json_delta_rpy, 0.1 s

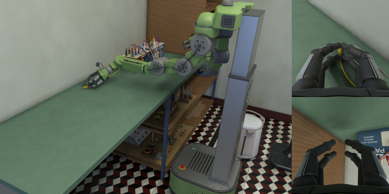R 429 -538 136, 70 -36 -62, 41 91 -7, 22, tips 18 -19 147, 18 19 147, -18 19 147, -18 -19 147. L 776 322 26, 55 67 -50, 78 -63 0, 0, tips 18 8 145, 18 -6 144, -18 -8 145, -18 8 145. Base. Camera -296 1588 742, 41 -80 -44, -88 -47 3

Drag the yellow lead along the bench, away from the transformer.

{"left": {"position": {"x": -3.1, "y": 8.6, "z": 0.0}, "rotation": {"roll": 0.1, "pitch": 0.0, "yaw": 0.2}, "thumb": {"thumb_x": 0.0, "thumb_y": 2.2, "thumb_z": 1.2}, "index": {"index_x": 0.0, "index_y": -3.1, "index_z": 1.9}, "middle": {"middle_x": 0.0, "middle_y": -3.4, "middle_z": 1.7}, "ring": {"ring_x": 0.0, "ring_y": 3.9, "ring_z": 1.8}}}
